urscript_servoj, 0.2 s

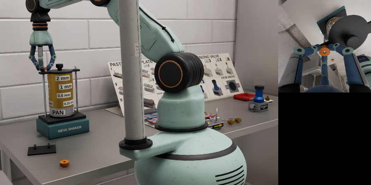R joints -20 38 59 -2 80 168, 579 208 288, -1 0 -100, -85 -53 1, 23, tips 0 -20 145, 17 9 146, -18 10 146. Torso joints 318. Base. Camera -766 706 460, 79 -58 -20, -59 -81 0
servoj([-0.3516, 0.6643, 1.0252, -0.0267, 1.3938, 2.9394])
rq_move(214)
set_thumb([0.000, -0.020, 0.145])
set_index([0.017, 0.009, 0.146])
set_middle([-0.018, 0.010, 0.146])
set_torso([0.318])
set_base([0.000, 0.000, 0.0000])

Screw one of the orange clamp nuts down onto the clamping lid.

servoj([-0.3533, 0.6631, 1.0250, -0.0277, 1.3955, 2.8715])
rq_move(207)
set_thumb([0.000, -0.023, 0.145])
set_index([0.020, 0.010, 0.146])
set_middle([-0.020, 0.012, 0.146])
set_base([0.000, 0.000, 0.0001])
